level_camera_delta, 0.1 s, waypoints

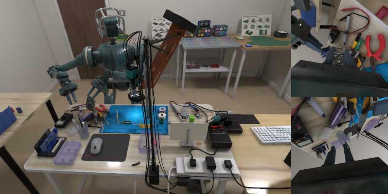R -530 616 938, 41 63 -66, 90 -39 18, 26. L -434 632 1026, -67 63 -38, 64 76 14, 29. Base. Camera 771, -3 54 84, 100 6 0

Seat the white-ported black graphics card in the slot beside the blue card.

R545495526508495473500 L496499498500499501471 B500501500
